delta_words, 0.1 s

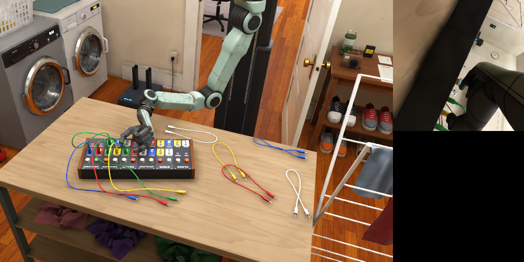R -216 909 1080, -64 23 -74, 75 -4 -66, 43, tips 20 13 144, 19 98 145, 7 53 89, -14 48 79. Base. Camera 993, 4 60 80, 100 -6 0

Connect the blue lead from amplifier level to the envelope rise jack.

R right 25 up 29 away 27 tipaway 0 open 1t500500500i500500500m500500500r500501500
